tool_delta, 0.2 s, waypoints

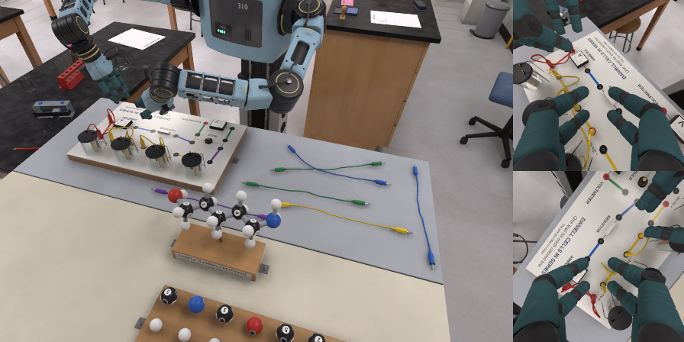R -425 548 895, 30 95 10, 36 -1 -93, 24, tips 19 -20 131, 19 20 131, -19 20 131, -19 -20 131. L -313 569 846, -42 74 53, 80 1 61, 24, tips 19 20 131, 19 -20 131, -19 -20 131, -19 20 131. Base. Camera 1585, 1 70 71, 100 -2 0

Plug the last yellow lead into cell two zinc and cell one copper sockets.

R506496508482529538501t500500500i500501500m500500500r500500500 L498495496525537479499t500500500i500500500m500500500r500500500 B500500500
